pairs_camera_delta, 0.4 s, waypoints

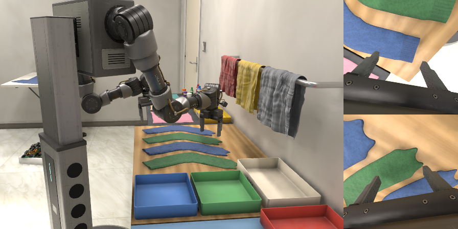R 194 85 1448, -1 96 27, 71 20 -67, 94. L -115 15 1585, 7 95 30, -90 19 -39, 92. Base. Camera 537, 1 -96 -28

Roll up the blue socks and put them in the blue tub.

R: position x=-9 y=-26 z=+97 rotation rx=+0.3 ry=-9.3 rz=-2.6 grip=-20 | L: position x=+2 y=+21 z=+3 rotation rx=-1.1 ry=-1.6 rz=+2.8 grip=-23 | base forward=+0 left=+0 turn_left=+0.0
